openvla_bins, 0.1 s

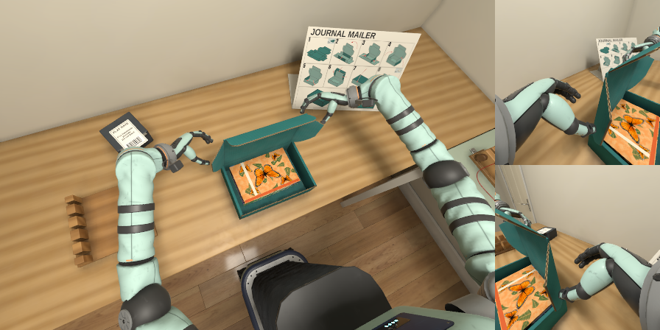R 204 -152 704, -57 71 42, -72 -68 17, 55, tips 13 5 105, 17 73 106, 4 73 105. L -115 -39 630, 65 29 70, -4 94 -34, 55, tips 13 -6 105, 18 -73 105, 3 -73 105. Base. Camera 774, 9 -37 -93

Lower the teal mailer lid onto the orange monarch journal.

125 131 127 129 126 120 175 128 128 128 128 128 128 128 128 128 133 128 128 126 129 135 172 128 128 128 128 128 128 128 128 128 128 128 128
